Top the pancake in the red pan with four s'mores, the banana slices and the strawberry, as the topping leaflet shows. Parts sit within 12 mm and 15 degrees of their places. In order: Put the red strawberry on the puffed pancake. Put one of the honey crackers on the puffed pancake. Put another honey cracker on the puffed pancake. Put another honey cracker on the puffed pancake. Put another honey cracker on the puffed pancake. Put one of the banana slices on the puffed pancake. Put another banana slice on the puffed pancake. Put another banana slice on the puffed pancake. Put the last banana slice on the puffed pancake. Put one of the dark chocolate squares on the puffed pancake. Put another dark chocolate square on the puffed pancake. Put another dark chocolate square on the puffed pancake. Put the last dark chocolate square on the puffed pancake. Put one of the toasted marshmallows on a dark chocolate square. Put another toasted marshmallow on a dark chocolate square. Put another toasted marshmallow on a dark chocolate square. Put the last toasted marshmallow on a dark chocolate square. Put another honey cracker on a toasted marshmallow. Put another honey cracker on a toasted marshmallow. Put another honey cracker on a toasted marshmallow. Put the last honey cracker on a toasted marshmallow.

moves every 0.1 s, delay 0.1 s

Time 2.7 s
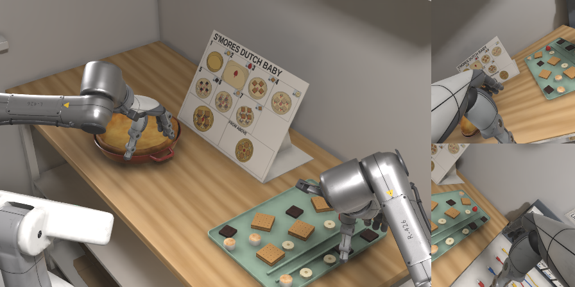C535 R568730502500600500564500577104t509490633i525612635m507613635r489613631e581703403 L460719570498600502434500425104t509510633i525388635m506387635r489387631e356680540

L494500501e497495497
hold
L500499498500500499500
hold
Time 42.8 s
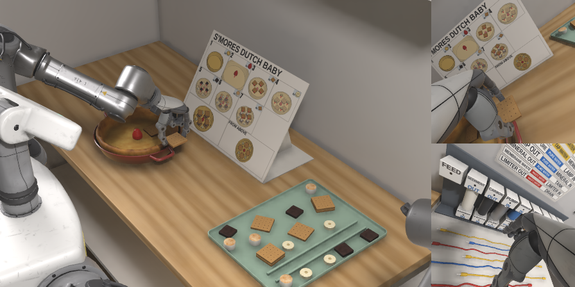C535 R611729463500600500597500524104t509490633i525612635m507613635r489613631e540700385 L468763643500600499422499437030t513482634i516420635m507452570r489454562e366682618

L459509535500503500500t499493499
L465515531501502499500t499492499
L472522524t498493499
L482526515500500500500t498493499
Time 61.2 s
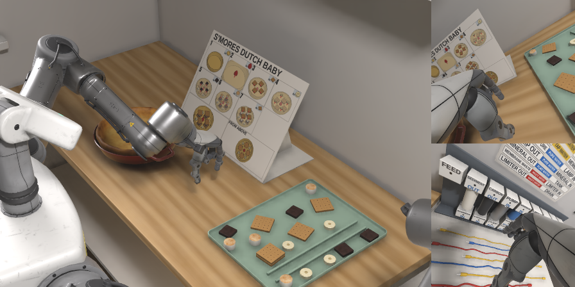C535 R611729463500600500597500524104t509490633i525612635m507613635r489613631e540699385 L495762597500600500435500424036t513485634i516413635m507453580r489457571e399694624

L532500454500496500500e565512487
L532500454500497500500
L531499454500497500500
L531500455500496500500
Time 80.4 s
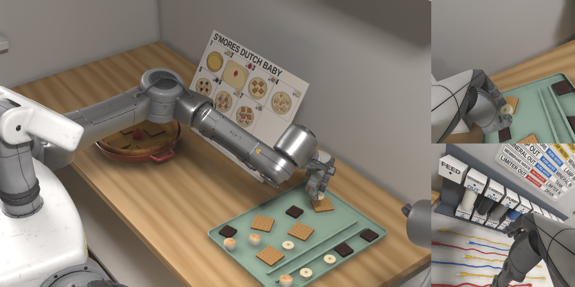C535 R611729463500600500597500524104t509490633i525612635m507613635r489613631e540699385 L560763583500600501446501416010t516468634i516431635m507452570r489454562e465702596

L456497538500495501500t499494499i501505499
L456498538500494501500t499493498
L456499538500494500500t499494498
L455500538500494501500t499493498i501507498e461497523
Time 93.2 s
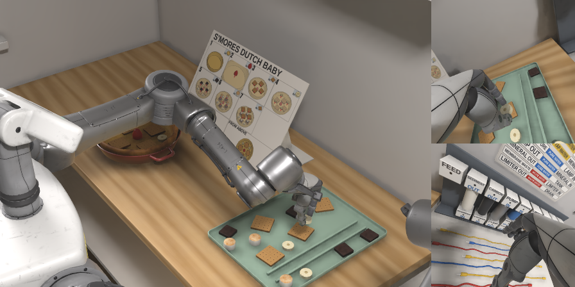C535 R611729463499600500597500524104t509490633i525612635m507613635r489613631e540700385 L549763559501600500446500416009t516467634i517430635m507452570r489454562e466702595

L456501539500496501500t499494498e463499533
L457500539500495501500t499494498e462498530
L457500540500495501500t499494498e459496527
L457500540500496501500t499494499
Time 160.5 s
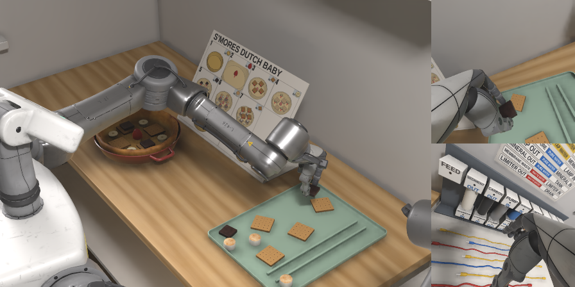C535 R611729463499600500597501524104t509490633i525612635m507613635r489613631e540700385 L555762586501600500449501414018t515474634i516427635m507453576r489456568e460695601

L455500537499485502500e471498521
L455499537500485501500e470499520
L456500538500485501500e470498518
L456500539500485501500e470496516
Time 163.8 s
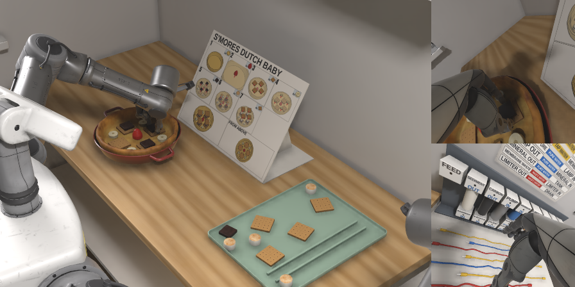C535 R611729463500600500597500524104t509490633i525612635m507613635r489613631e540700385 L451779681499600500559500419021t514476634i516425636m507453576r489456568e391693624

Lr500501502
Lm500500502r500501503
Lm499500502
hold
hold
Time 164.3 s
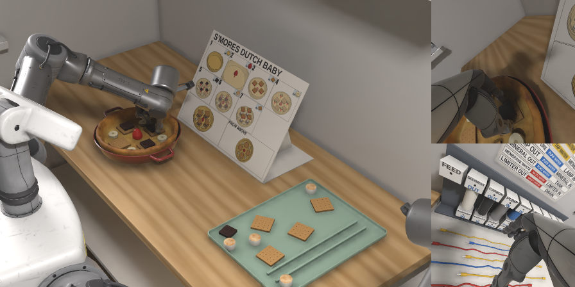C535 R611729463500600500597500524104t509490633i525612635m507613635r489613631e540700385 L451779681499600500559500419024t514478634i516421636m507453579r489457571e391693624

hold
hold
L500499498
L501499498
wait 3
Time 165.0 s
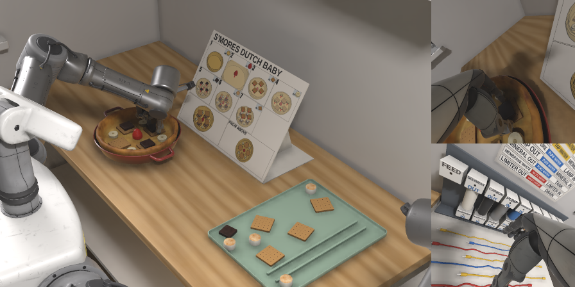C535 R611729463500600500597500524104t509490633i525612635m507613635r489613631e540700385 L451779681499600500559500419025t514478634i516421636m506453580r489457571e391693624

L499489499
L500479497
L504469488
L510466476500502500500
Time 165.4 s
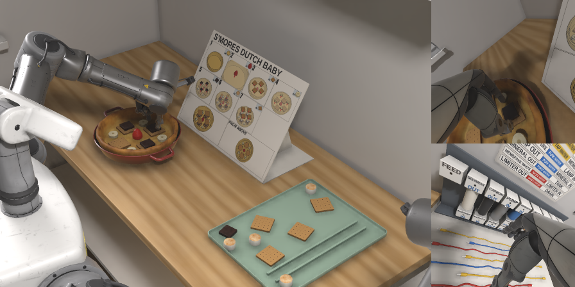C535 R611729464500600500597500524104t509490633i525612635m507613635r489613631e540700385 L451773680500600500559501419025t514478634i516421636m506453580r489457571e390691624

L516471464500506500500
L520482456499511500500e502491499
L522491452499515500500e503492499
L522496452499517500500i500499500
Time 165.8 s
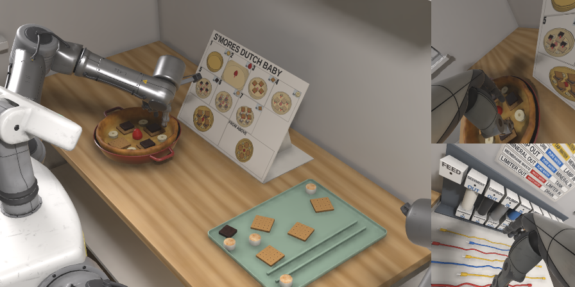C535 R611729463500600500597500524104t509490633i525612635m507613635r489613631e540700385 L459763665500600501549501413025t514478634i516421636m506453580r489457571e388686623

L521499452499518500500
L521500452499519500500
L521500452499518500500
L522500451499518500500t500501500
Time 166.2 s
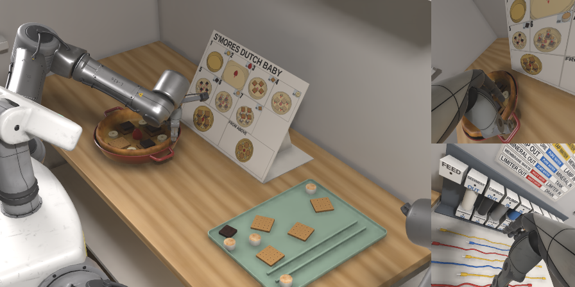C535 R611729463500600500597500524104t509490633i525612635m507613635r489613631e541700385 L469762645500600501524501403025t514478634i517420636m506453580r489457571e388685623

L522500451499519500500e516501501
L522500452499519500500e518502501
L522499452499518500500e521503501
L521500452499518500500e524506500
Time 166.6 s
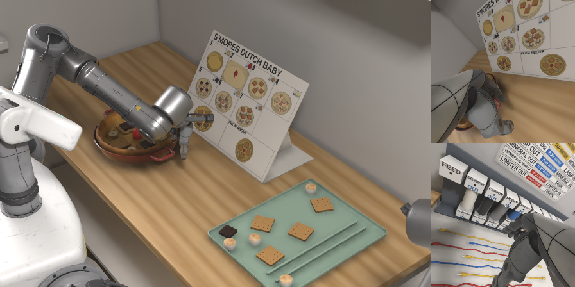C535 R611729463500600500597500524104t509490633i525612635m507613635r489613631e540700385 L479762625500600501497501400026t514479634i517420636m506453580r489457571e394686623

L521500452499518500500e525506500
L521500453499518500500e527507499
L521499453499518499500e527506498
L521500453499518499500e530506496
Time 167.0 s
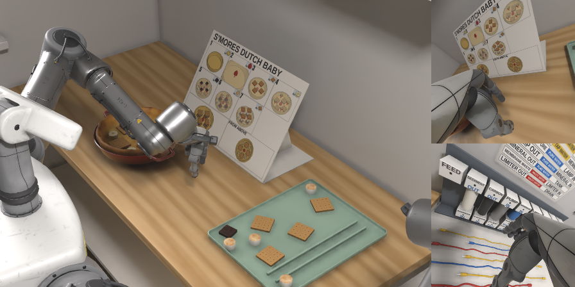C535 R611729463500600500597500524104t509490633i525612635m507613635r489613631e540699385 L488762605500600500471500404026t514479634i517420636m506453580r489457571e405688624

L521501453500518500500e532507496
L521503453500518500500e535508494
L521507453499516500500
L520512455499513499500
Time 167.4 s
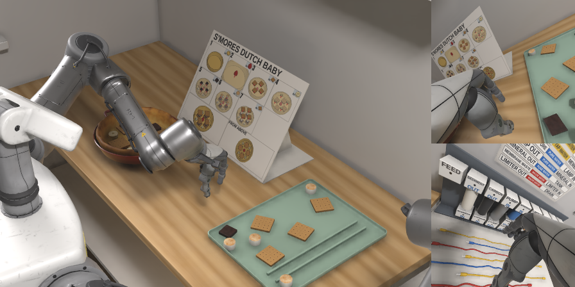C535 R611729463500600500597500524104t509490633i525612635m507613635r489613631e540700385 L498764585500600501447500415026t514479634i517420636m506453580r489457571e418691622

L516519462499508499500
L512522472
L506521485e520516493
L501516494
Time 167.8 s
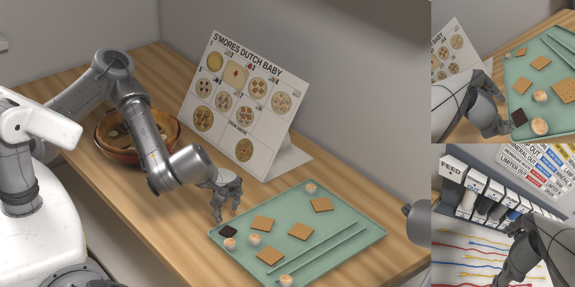C535 R611729463500600500597500524104t509490633i525612635m507613635r489613631e540699385 L505772570500600500439500421026t514479634i517420636m506453580r489457571e433699617

L499508499
hold
hold
hold
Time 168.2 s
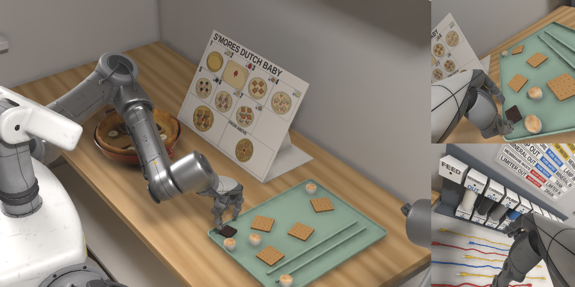C535 R611729463500600500597500524104t509490633i525612635m507613635r489613631e540699385 L506775569500600500439500421026t514479634i517420636m506453580r489457571e435702616

hold
hold
L498500501
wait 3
L499505501
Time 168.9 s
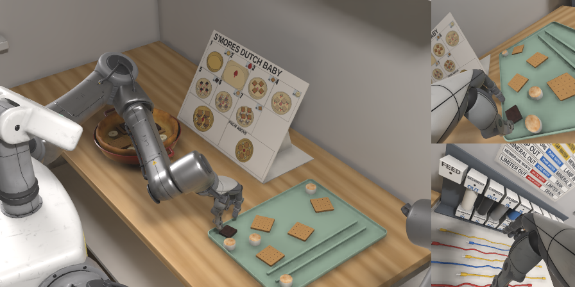C535 R611729463500600500597500524104t509490633i525612635m507613635r489613631e540700385 L505775570500600500439500421026t514479634i517420636m506453580r489457571e435702617

L498511501
L498515500
L498515500
L499512500
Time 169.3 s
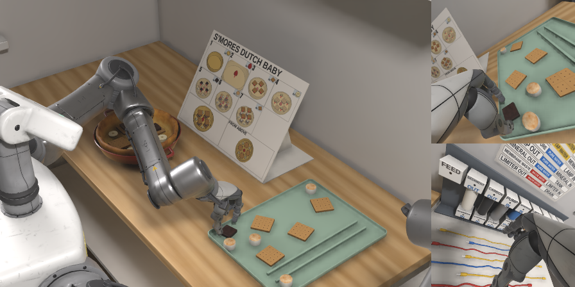C535 R611729463500600500597500524104t509490633i525612635m507613635r489613631e540700385 L505780570500600500439500421026t514479634i517420636m506453580r489457571e435705616

L499508500
hold
hold
Lt500498500i499503500
Lt501495500i500506500
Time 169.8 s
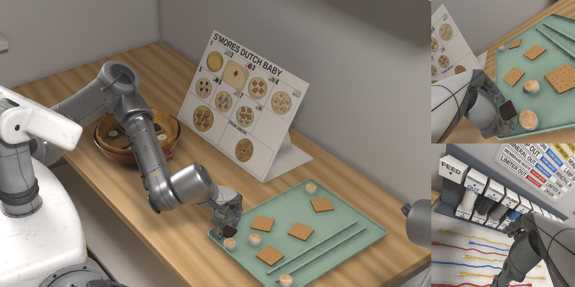C535 R611729463500600500597500524104t509490633i525612635m507613635r489613631e540700385 L505783570500600500439500421026t514479634i517420636m506453580r489457571e435708616

hold
Lt501496500i500507500
Lt501496500i500507499
Li500507499
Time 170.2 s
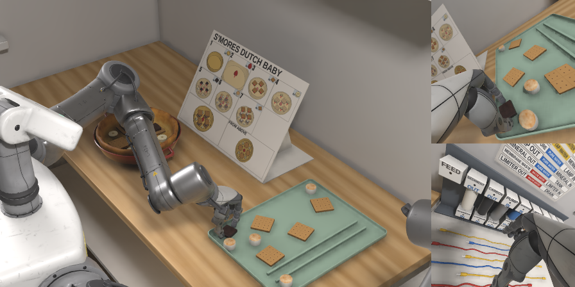C535 R611729463500600500597500524104t509490633i525612635m507613635r489613631e540700385 L505783570500600500439500421019t515474634i516425636m506453580r489457571e435708616

Lt500498499i500505499
Lm500500498r500500499
Lr500499498
L499499500i500503499m500500498r500499497
L499497500
L499494500
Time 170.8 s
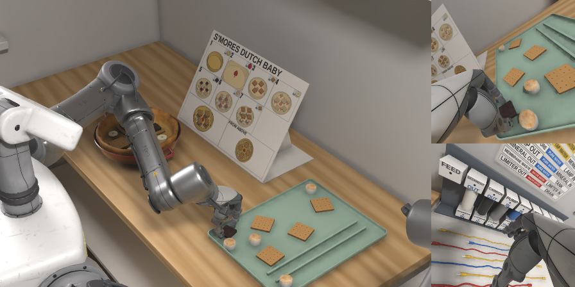C535 R611729463500600500597500524104t509490633i525612635m507613635r489613631e540700385 L505783570500600500439500421018t514474634i516428636m507453578r489456569e435708616

L499491500
L499488500m500500499
L499487500e503489499
L498487500
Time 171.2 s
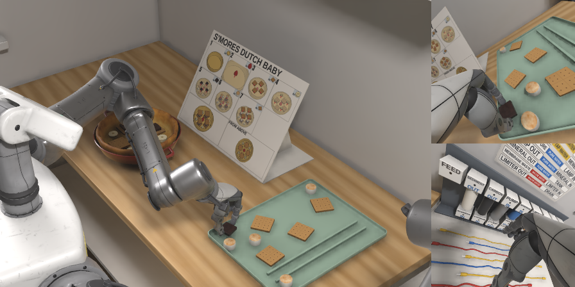C535 R611729463500600500597500524104t509490633i525612635m507613635r489613631e540700385 L505780570500600500439500421018t514475634i516428635m507453577r489456568e435706616

L499487500
L499491501
hold
hold
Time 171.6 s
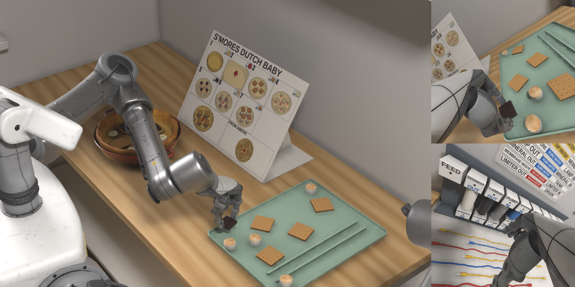C535 R611729463500600500597500524104t509490633i525612635m507613635r489613631e540699385 L505775570500600500439500421018t514475634i516427635m507453576r489456568e435702617

hold
L498491500
L496481502
L489473513500499500500
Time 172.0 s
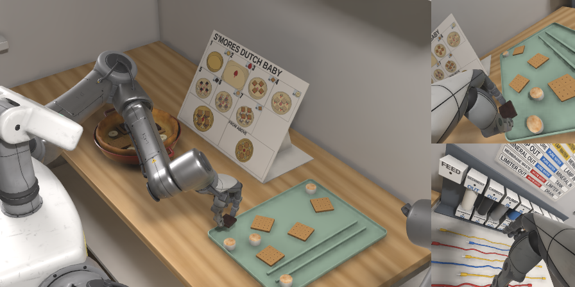C535 R611729463500600500597500524104t509490633i525612635m507613635r489613631e540699385 L505773570500600500439500421018t514474634i516427635m507453576r489456568e434701617

L479472524500497500500
L471479534500492501500e462478512
L467488539500487501500e460485510
L467495540500484500500e461490508
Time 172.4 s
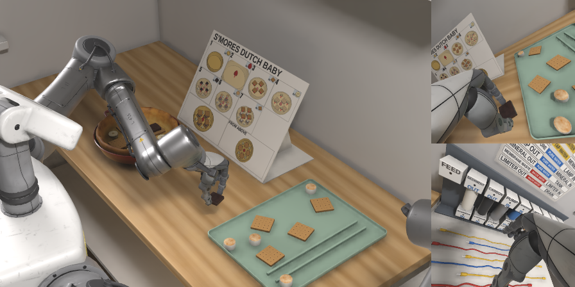C535 R611729463500600500597500524104t509490633i525612635m507613635r489613631e540699385 L496763581500600500446500416018t514474634i516427635m507453576r489456568e422693621

L467498540500482500500e463493506
L467498540501482501500e466492504
L466500540501482501500e467493502
L466500540500482500500
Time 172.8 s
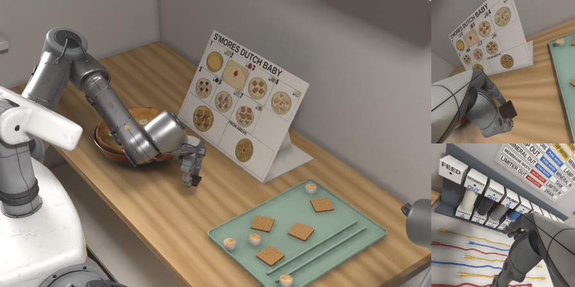C535 R611729463500600500597500524104t509490633i525612635m507613635r489613631e540700385 L482762598500600500469500405018t514474634i516427635m507453576r489456568e405689624

L467499540500482500500
L467499539501482501500
L467500539501482501500
L467500539500482500500
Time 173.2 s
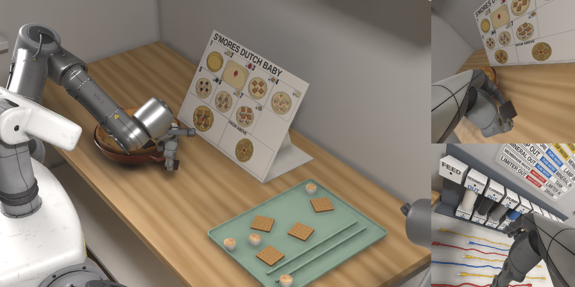C535 R611729463500600500597500524104t509490633i525612635m507613635r489613631e540700385 L468762615500600500495500400018t514474634i516427635m507453576r489456568e389686623

L467499539500482500500
L467498540501482500500
L467499539501482501500e482492495
L467500539501482501500e484492495
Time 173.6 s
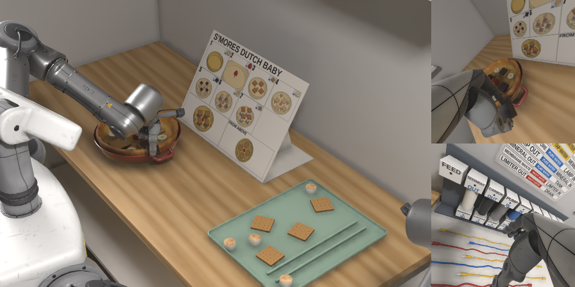C535 R611729463500600500597500524104t509490633i525612635m507613635r489613631e541700385 L453763632500600499522499402018t514474634i516427635m507453576r489456568e376683621

L468500539501482500500
L467501539501482500500
L467502539500482500500t500496500
L468506537500485500500
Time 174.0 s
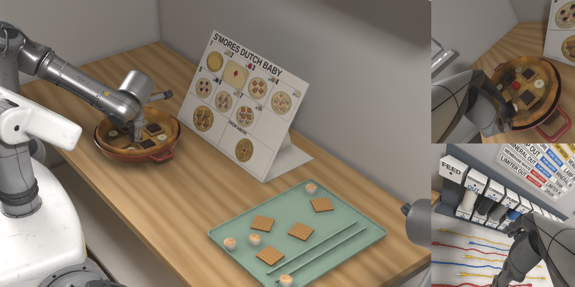C535 R611729463500600500597500524104t509490633i525612635m507613635r489613631e541700386 L439763649500600500547499412018t514474634i516427635m507453576r489456568e369680618

L470510535501489501500t499497500
L476517528501494501500
L483522519
L491523509t500496499
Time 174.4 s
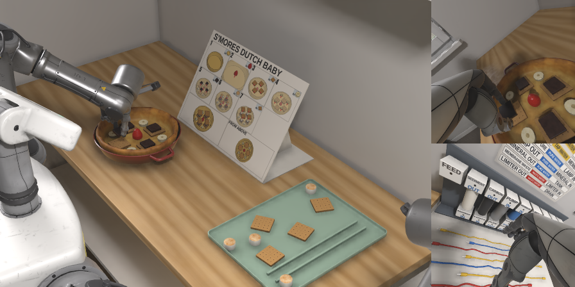C535 R611729463500600500597500524104t509490633i525612635m507613635r489613631e541700386 L428769663500600499559499419018t514474634i516427635m507453576r489456568e365680617

L497521502
L500516499
L500510498t500498500
L499505498t500499500i500501500
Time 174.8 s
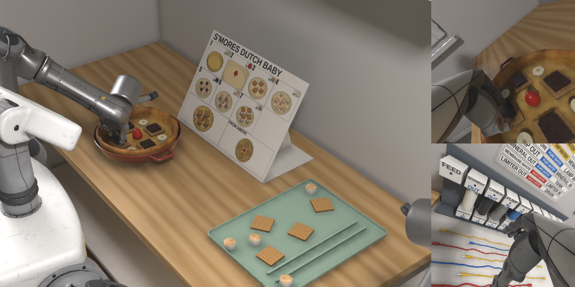C535 R611729463500600500597500524104t509490633i525612635m507613635r489613631e541700386 L427778664500600500559500419017t515474634i516427635m507453576r489456568e367683618

Lt500501500i500499500
L500499499
Lt500501500i500499500
Lt500501500i500499500
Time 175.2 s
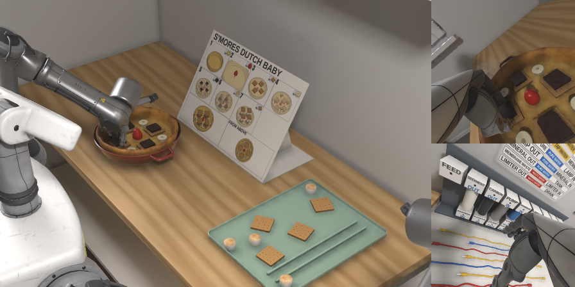C535 R611729463500600500597500524104t509490633i525612635m507613635r489613631e541700386 L427779664500600500559500419019t514475634i516426635m507453576r489456568e367684618

Lt500503500i500497500
Li500496500
Lm500500502r500500502
Li500498500r500501503
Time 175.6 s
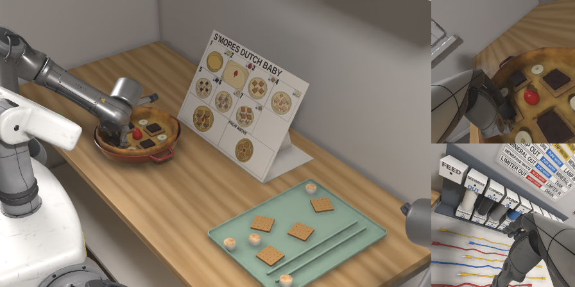C535 R611729463500600500597500524104t509490633i525612635m507613635r489613631e541700386 L427779664500600500559500419024t514478634i516422635m507453576r489456568e367684619

Lm500500502
Lm500500502
Lr500500501
hold
Lm500499501
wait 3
L500499498
hold
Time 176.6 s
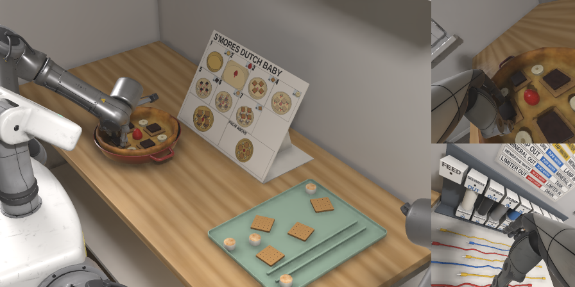C535 R611729463500600500597500524104t509490633i525612635m507613635r489613631e541700386 L427779664500600500559500419025t514478634i516421635m507453580r489457571e367684619

hold
hold
L499489499
L501478497
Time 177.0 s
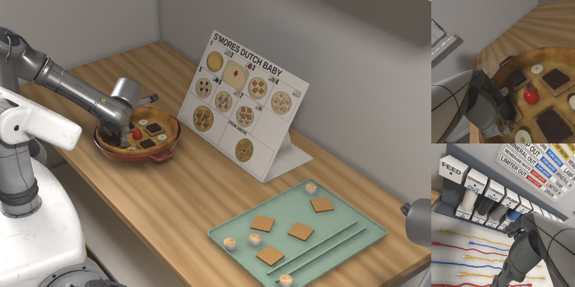C535 R611729463500600500597500524104t509490633i525612635m507613635r489613631e541700386 L427778664500600500559500419025t514478634i516421635m507453580r489457571e367684619

L508468487
L516465475500502500500
L524472465500508500500e506492500
L530483458500513500500t500499500i500501500
